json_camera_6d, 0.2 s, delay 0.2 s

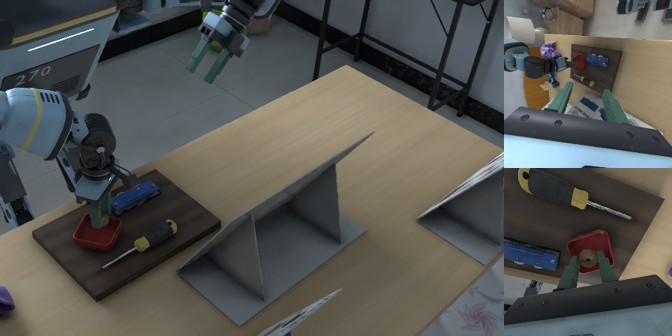R -322 101 1486, -8 78 62, -27 58 -77, 33. L -112 -212 1543, -54 84 7, 54 28 79, 55. Base. Camera 1895, 8 -77 -63
{"right": {"position": [-0.322, 0.101, 1.486], "rotation": [0.958, 0.232, -0.167, -0.274, 0.579, -0.768], "gripper": 0.033}, "left": {"position": [-0.112, -0.212, 1.543], "rotation": [-0.645, -0.468, 0.605, 0.541, 0.280, 0.793], "gripper": 0.055}, "base": [0.000, 0.000, 0.000]}

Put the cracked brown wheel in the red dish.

{"right": {"position": [-0.328, 0.108, 1.484], "rotation": [0.958, 0.235, -0.164, -0.273, 0.577, -0.769], "gripper": 0.027}, "left": {"position": [-0.112, -0.212, 1.543], "rotation": [-0.645, -0.468, 0.604, 0.541, 0.279, 0.793], "gripper": 0.055}, "base": [0.000, 0.000, 0.000]}
